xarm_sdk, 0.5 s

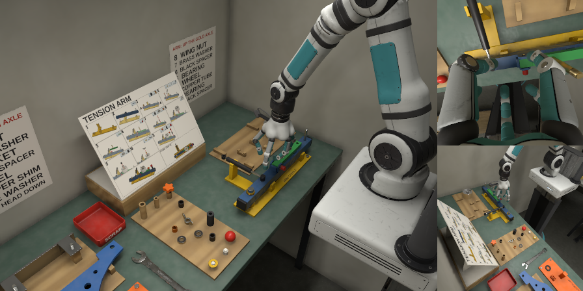R 437 -98 159, 1 0 -100, -90 -44 -1, 54, tips 0 -47 146, 58 -19 153, 24 32 144, -17 5 145, -67 -22 150. Base. Camera -17 802 953, 49 -62 -61, -78 -63 2
arm.set_servo_cartesian([436.6, -98.4, 158.8, -179.5, -0.1, -64.0])
arm.set_gripper_position(289)
arm.move_thumb(0.0, -47.4, 146.4)
arm.move_index(57.6, -18.6, 152.9)
arm.move_middle(23.7, 31.8, 144.1)
arm.move_ring(-17.1, 4.6, 144.7)
arm.move_little(-66.8, -21.7, 150.3)
base.move(0.0, 0.0, 0.0)

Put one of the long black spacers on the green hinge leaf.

arm.set_servo_cartesian([441.2, 1.3, 136.2, -179.9, -0.3, -30.6])
arm.set_gripper_position(245)
arm.move_thumb(0.0, -32.8, 133.7)
arm.move_index(112.6, -36.8, 129.5)
arm.move_middle(17.0, 23.9, 132.4)
arm.move_ring(-17.4, 23.6, 132.8)
arm.move_little(-113.3, -36.4, 129.4)
base.move(0.2, 0.0, 0.0)
